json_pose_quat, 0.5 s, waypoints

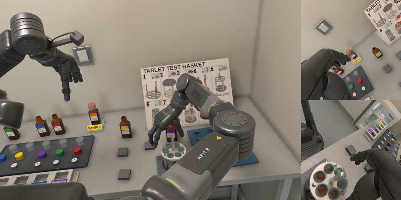R 502 -281 121, 0 1 -100, -39 92 1, 96, tips 15 -12 123, 24 106 124, 6 105 125, -10 40 66, -22 39 59. L 438 -12 407, 0 0 -100, -100 0 0, 96, tips 15 12 123, 21 -106 124, 4 -106 125, -13 -107 122, -28 -104 102. Base. Camera -198 -300 721, 85 8 -51, 2 -99 -11
{"right": {"position": [0.502, -0.281, 0.121], "rotation": [0.000, 0.197, -0.980, -0.003], "gripper": 0.096, "thumb": [0.015, -0.012, 0.123], "index": [0.024, 0.106, 0.124], "middle": [0.006, 0.105, 0.125], "ring": [-0.010, 0.040, 0.066], "little": [-0.022, 0.039, 0.059]}, "left": {"position": [0.438, -0.012, 0.407], "rotation": [0.001, 0.708, -0.706, 0.001], "gripper": 0.096, "thumb": [0.015, 0.012, 0.123], "index": [0.021, -0.106, 0.124], "middle": [0.004, -0.106, 0.125], "ring": [-0.013, -0.107, 0.122], "little": [-0.028, -0.104, 0.102]}, "base": [0.000, 0.000, 0.000]}

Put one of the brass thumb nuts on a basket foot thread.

{"right": {"position": [0.506, -0.297, 0.159], "rotation": [0.001, 0.156, -0.988, -0.004], "gripper": 0.072, "thumb": [0.015, 0.005, 0.124], "index": [0.024, 0.090, 0.125], "middle": [0.007, 0.092, 0.125], "little": [-0.021, 0.040, 0.058]}}
